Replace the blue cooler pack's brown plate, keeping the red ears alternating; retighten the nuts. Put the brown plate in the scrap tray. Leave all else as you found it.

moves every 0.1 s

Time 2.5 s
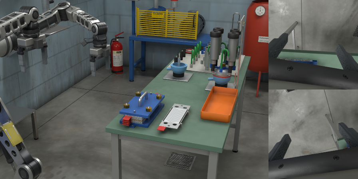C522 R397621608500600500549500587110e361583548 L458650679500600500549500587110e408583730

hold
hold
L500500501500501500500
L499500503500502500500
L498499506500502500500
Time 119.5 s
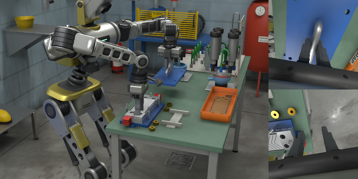C522 R505660584500600500474500403038e439581565 L542655696500600501594500466013e539609767

L477495459e529503456
L476496459e526505451
L476497459e523505450
L476497459499501500500e518503448
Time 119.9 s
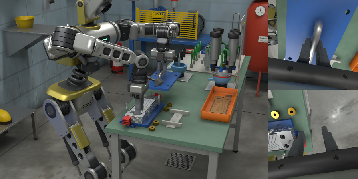C522 R505660584500600500474500403038e439581565 L532655678500600501594500466013e551611746

L477497459e514503447
L477496459e509501446
L477497459e504500446
L476497459e500499447
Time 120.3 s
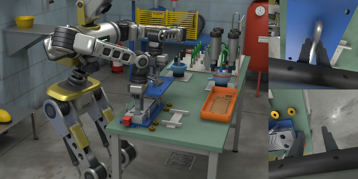C522 R505660584500600500474500403038e439581565 L522654659500600501594500465013e556612721

L476497460e496499449
L477497461e493498453
L479496462e489497455
L482498468e490498465
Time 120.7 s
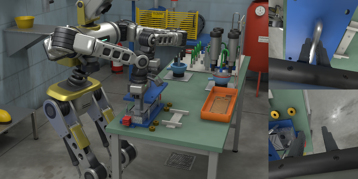C522 R505660584500600500474500403038e439581565 L512655641500600501594500465013e553612699

L489503481e493500480
L496505493
hold
L500498500
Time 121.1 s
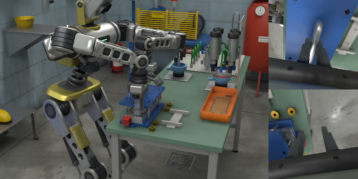C522 R505660584500600500474500403038e439581565 L509657636500600500594500465013e551613694

hold
hold
L499501500
L499506500
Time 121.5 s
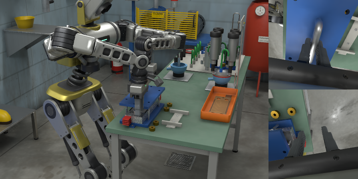C522 R505660584500600500474500403038e439581565 L509658636500600500594500465013e551613694

L500509500
L500510500
L500511500
L500512500
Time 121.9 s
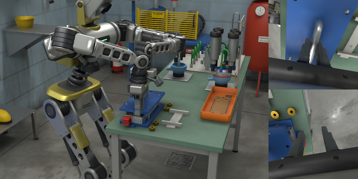C522 R505660584500600500474500403038e439581565 L509665636500600500594500465013e551617694

L500510501
L500506501
hold
L499498500
hold
hold
L500497500
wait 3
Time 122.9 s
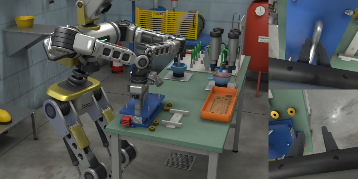C522 R505660584500600500474500403038e439581565 L509668636500600500594500465013e551619695

L500500500500500500524
hold
hold
hold
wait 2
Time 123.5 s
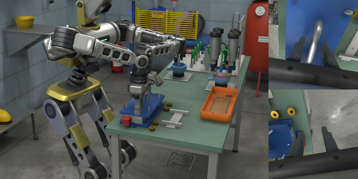C522 R505660584500600500474500403038e439581565 L509668636500600500594500465037e551619695

R502494503500501500497 L500496500
R507490509500502500500 L500490500
R516493521500502500500 L500480500
R524499531500503500500 L502474502500504500500
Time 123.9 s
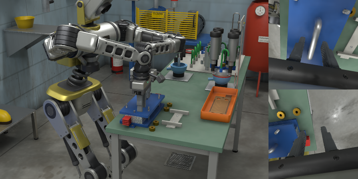C522 R508658589500600500472500404035e443580567 L509663636500600500594500465037e551616694

R527502537500504500500 L514481510500522500500
R528502538500504500500 L528491519500541500500
R526503535500503500500 L536498525500550500500
R521505528500502500500 L539500527500552500500
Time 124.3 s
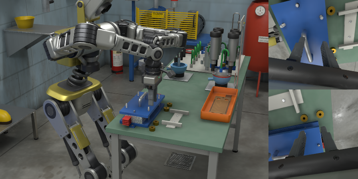C522 R520659605500600500467500406035e458581576 L520658643500600500563500423037e554614706

R513507517e515501512 L539502527500552500500
R505508507500501500500 L538502527500551500500
R501506502 L535502525501548499500
L531503522501542499500
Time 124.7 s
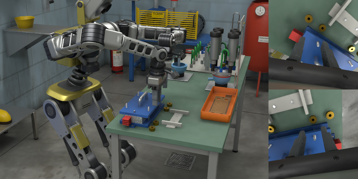C522 R523662610500600500465499406035e463582580 L536658656500600500492500400037e556613724

L520507514500528500500
L509510506500514500500
L503507502e500498504
hold
